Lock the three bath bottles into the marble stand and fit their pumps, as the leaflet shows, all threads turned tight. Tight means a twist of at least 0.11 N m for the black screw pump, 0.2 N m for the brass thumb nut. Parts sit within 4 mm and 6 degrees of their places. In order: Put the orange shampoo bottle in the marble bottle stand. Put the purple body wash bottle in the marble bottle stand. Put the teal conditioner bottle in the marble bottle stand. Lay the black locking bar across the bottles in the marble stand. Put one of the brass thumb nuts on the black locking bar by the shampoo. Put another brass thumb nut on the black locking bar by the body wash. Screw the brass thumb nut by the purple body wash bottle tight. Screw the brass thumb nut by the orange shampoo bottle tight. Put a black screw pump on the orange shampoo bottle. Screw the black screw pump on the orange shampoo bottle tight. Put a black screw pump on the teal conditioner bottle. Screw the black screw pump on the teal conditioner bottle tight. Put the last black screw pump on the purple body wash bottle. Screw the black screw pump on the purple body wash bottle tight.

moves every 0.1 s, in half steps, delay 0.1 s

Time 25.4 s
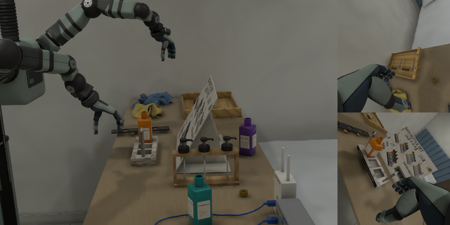C515 R443611621500600500595500532068t513499605i518580605m503579605r490580602e384537560 L498570750500600500443500417067t513500604i518420605m503420605r490420602e419511737

hold
L496498502
L496498505
hold
hold
L497500500
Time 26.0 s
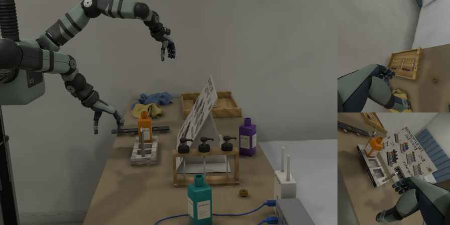C515 R443611621500600500595500532068t513499605i518580605m503579605r490580602e384537560 L498569750500600500444500417067t513500604i518420605m503420605r490420602e419511737

hold
B501499500
B505494500
R499500502 B511488500
B517481500
R502502494500500500500 B522475500
B528468500
